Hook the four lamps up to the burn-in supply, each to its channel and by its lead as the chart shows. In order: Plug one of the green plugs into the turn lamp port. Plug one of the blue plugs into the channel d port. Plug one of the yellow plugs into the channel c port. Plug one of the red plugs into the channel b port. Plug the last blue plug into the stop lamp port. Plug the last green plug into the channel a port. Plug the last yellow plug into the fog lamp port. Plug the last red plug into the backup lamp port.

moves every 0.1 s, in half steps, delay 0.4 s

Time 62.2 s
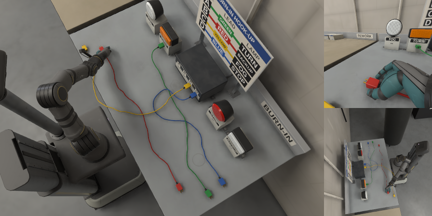C571 R421811438466572561587500549020t513517605i513562605m505537562e400725340

Rt500505500i500495500
Rt500503499i500497499
Rt500510497i501491497m500500498
Rt501516494i502484494m500500497
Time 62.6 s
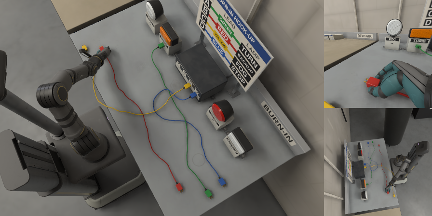C571 R421811438466572561587500549012t513522605i513557605m505537562e400725340

Rt501518494i503483494
Ri503483494m500500497
Rm500500497
hold
Rm500500497
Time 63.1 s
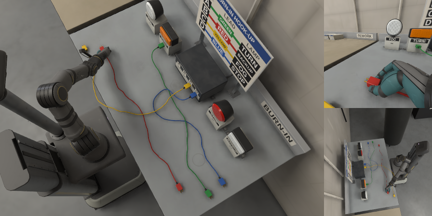C571 R421811438466572560587500549008t513525605i513554605m505537561e400725340

hold
hold
Rt502517494m500500498e494502499
Re482504500
Re472508498
